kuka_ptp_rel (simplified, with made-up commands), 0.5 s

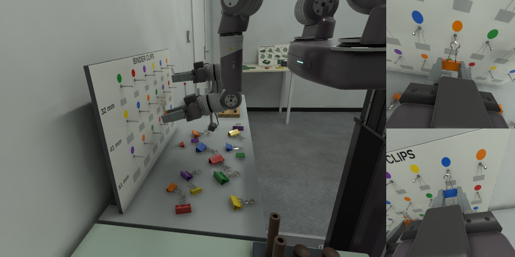R joints -7 32 64 86 6 -86 0, 543 -156 283, 99 2 -11, 2 -100 0, 32. L joints -35 61 37 83 35 -75 1, 538 9 180, 96 1 -29, 1 -100 1, 41. Torso joints 835. Base. Camera 310 678 425, 19 -90 -39, -98 -19 -5

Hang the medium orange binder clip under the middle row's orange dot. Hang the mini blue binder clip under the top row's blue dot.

R: PTP_REL {A1 0.46, A2 2.08, A3 -2.35, A4 -3.12, A5 -0.43, A6 3.35, A7 -0.32}
R: GRIP(21.4)
L: PTP_REL {A1 2.37, A2 1.83, A3 -2.17, A4 -3.27, A5 -1.76, A6 3.00, A7 -2.09}
L: GRIP(30.3)
